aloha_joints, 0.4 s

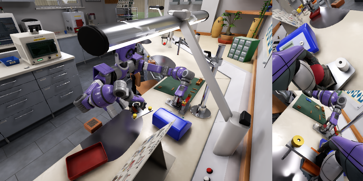R joints 110 67 -47 99 110 -90 -37, 486 -276 133, 4 -3 -100, 32 95 -1, 59, tips 15 10 124, 24 83 125, 6 86 125, -10 43 56. L joints 112 26 -58 66 98 -87 -51, 607 71 46, 0 0 -100, -2 100 0, 55, tips 15 -13 124, 24 -80 125, 7 -86 125, -10 -40 65. Torso joints 308. Base. Camera 889 -763 690, -54 64 -54, 78 63 -2
[1.963, 0.447, -1.011, 1.153, 1.707, -1.512, -0.884, 0.57, 0.015, -0.013, 0.124, 0.024, -0.080, 0.125, 0.007, -0.086, 0.125, -0.010, -0.040, 0.065, 1.927, 1.175, -0.826, 1.732, 1.928, -1.572, -0.640, 0.62, 0.015, 0.010, 0.124, 0.024, 0.083, 0.125, 0.006, 0.086, 0.125, -0.010, 0.043, 0.056, 0.308, 0.000, 0.000, 0.000]

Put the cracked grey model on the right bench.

[1.999, 0.448, -0.996, 1.168, 1.712, -1.538, -0.832, 0.40, 0.017, -0.042, 0.118, 0.023, -0.063, 0.123, 0.006, -0.069, 0.122, -0.010, -0.040, 0.060, 1.930, 1.173, -0.826, 1.731, 1.929, -1.576, -0.637, 0.46, 0.019, 0.048, 0.115, 0.021, 0.062, 0.122, 0.007, 0.067, 0.122, -0.010, 0.043, 0.056, 0.308, 0.000, 0.000, 0.000]
